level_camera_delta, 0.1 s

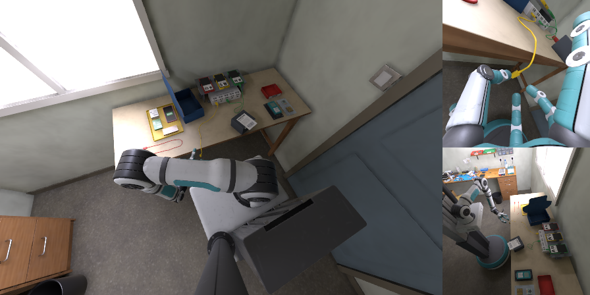R -153 884 365, 34 30 89, 88 24 -42, 40, tips 0 -28 146, 113 -36 129, 17 23 147, -16 23 147, -113 -37 129. Base. Camera 1692, 0 89 46, 100 0 0

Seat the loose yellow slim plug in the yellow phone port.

R506503515500501499490t500507497i499500501m495494497r505494497l502500502 B500500500
